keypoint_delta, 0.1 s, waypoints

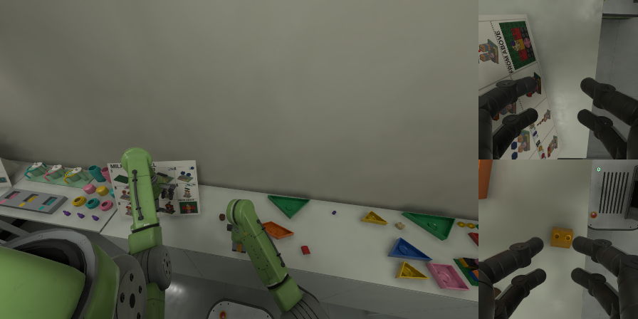R 8 735 256, 1 100 0, -14 0 -99, 27, tips 19 -22 147, 18 22 146, -18 21 147, -18 -21 147. L -318 604 361, 0 100 1, -18 1 -98, 42, tips 19 29 146, 18 -29 146, -18 -29 146, -18 29 147. Base. Camera 820, 0 70 72, 100 0 0

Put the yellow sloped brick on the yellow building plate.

R488515498507500503489500498t500500500i500500500m500500500r500500500 L500500500501500505499500496t500500500i500500500m500500500r500500500 B500500500
